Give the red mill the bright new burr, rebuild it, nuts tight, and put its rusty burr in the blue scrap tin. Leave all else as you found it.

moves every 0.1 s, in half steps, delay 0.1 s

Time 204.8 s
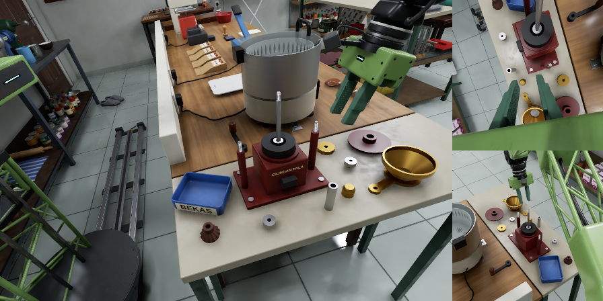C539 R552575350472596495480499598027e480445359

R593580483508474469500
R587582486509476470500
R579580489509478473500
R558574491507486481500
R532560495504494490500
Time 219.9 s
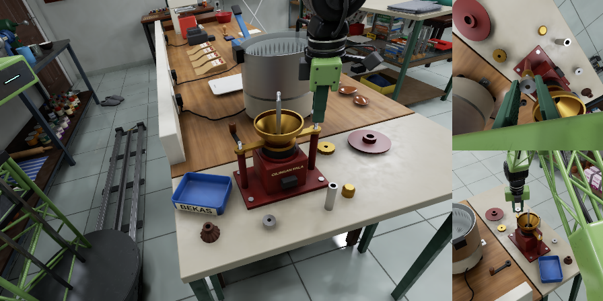C539 R541577363500600500475500403027e470423366

hold
hold
hold
R500502500
R500506500
R500508500
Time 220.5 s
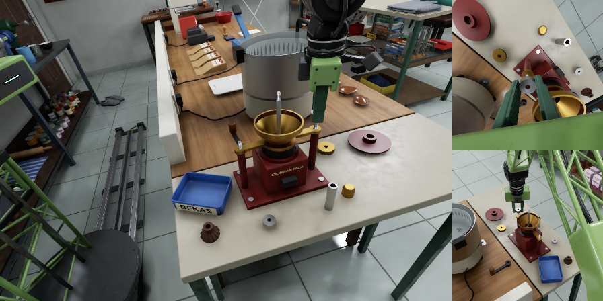C539 R541578363500600500475500403027e470423366

R500508500
R500510500
R500510500
R500510500
R500508500
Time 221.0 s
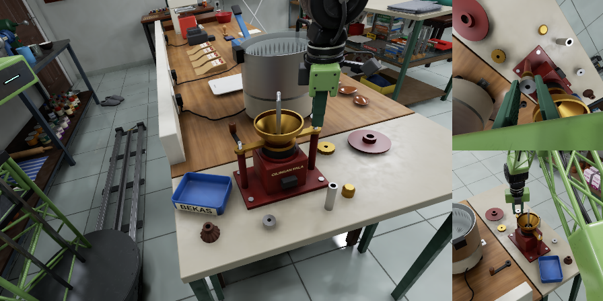C539 R541580363500600500475500403027e471425366

R500508500
R500510500
R500508500
hold
hold
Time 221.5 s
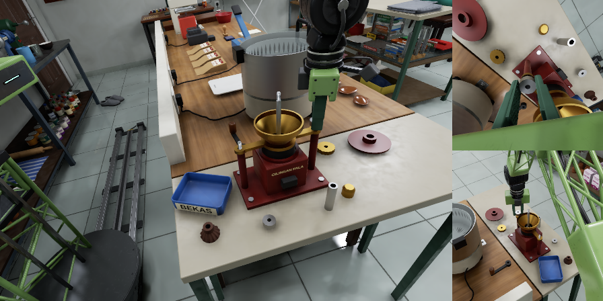C539 R541582364500600500475500403027e472426366

R500500500500534500500
R500500500500568500500
R500500500500582500500
R500500500500582500500
R500500500500582500500
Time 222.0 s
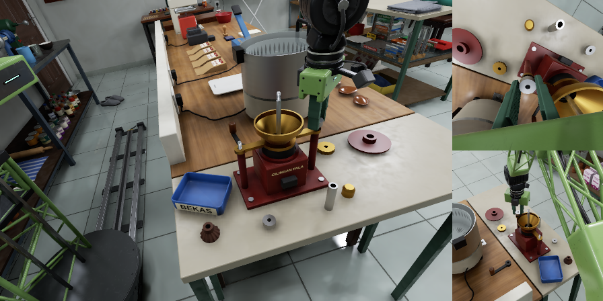C539 R541582363500600500428500431027e472426366

R500500500500584500500
R500500500500584500500
R500500500500584500500
R500500500500582500500
R500500500500582500500
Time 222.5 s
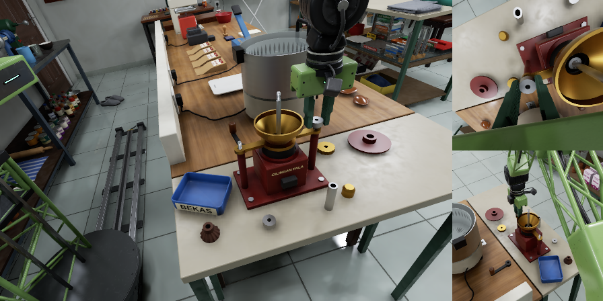C539 R541582363500600500400500501027e472426366

R500500500500584500500
R500500500500584500500
R500500500500584500500
R500500500500584500500
R501500501500582500500
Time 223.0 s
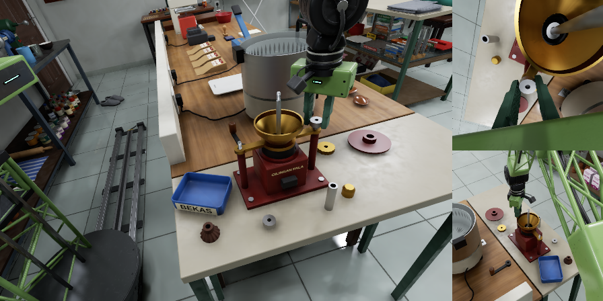C539 R541582363500600500429500570027e472426366

R501500501500582500500
R500500500500584500500
R500500500500584500500
R500500500500582500500
R500500500500582500500
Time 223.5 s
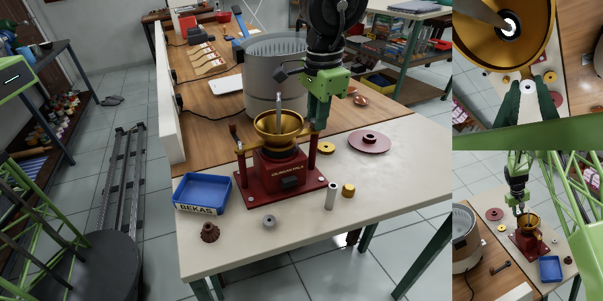C539 R541582364500600500498500600027e472426366

R500500500500584500500
R501500499500584500500
R501500499500584500500
R501500499500584500500
R500500500500582500500
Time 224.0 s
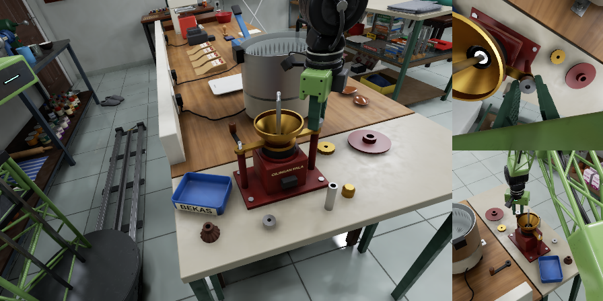C539 R541582364500600500568500573027e472426366

R500500500500582500500
R501500499500584500500
R501500499500584500500
R501500499500584500500
R500500500500584500500
